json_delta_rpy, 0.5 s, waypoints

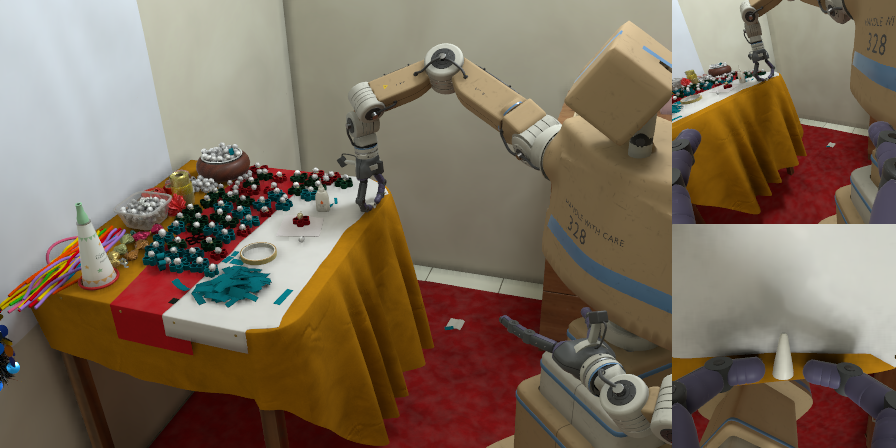R 291 -626 0, -4 5 -100, -81 -59 0, 26, tips 0 -21 130, 0 21 131. L 304 106 131, -16 -99 -7, -98 16 -13, 126, tips 0 75 146, 0 -74 147. Camera 945 878 869, -30 -82 -49, -92 38 -8

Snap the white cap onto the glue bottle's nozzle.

{"right": {"position": {"x": -0.4, "y": 0.4, "z": -3.9}, "rotation": {"roll": -0.1, "pitch": -0.1, "yaw": 0.0}, "grip": 0.14, "thumb": {"thumb_x": 0.0, "thumb_y": 4.3, "thumb_z": 0.4}, "index": {"index_x": 0.0, "index_y": -4.0, "index_z": 0.4}}, "left": {"rotation": {"roll": -0.1, "pitch": 0.0, "yaw": 0.0}}}
